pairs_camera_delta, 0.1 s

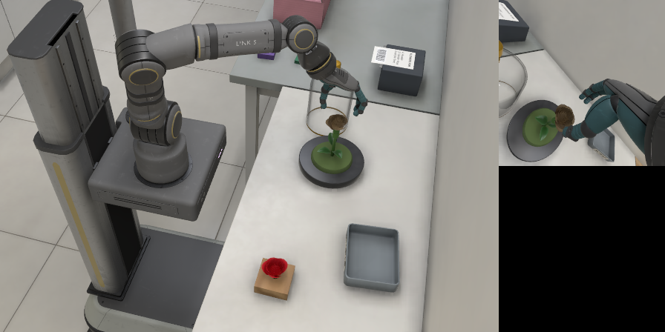R 202 -132 1246, -1 66 75, 98 14 -11, 59, tips 13 3 104, 17 75 106, 3 75 105. Base. Camera 1890, 1 -66 -75

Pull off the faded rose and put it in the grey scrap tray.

position x=+0 y=+14 z=+16 grip=+1 thumb thumb_x=+0 thumb_y=+0 thumb_z=+0 index index_x=+0 index_y=+0 index_z=+0 middle middle_x=+0 middle_y=+0 middle_z=+0 | base forward=+0 left=+0 turn_left=+0.0
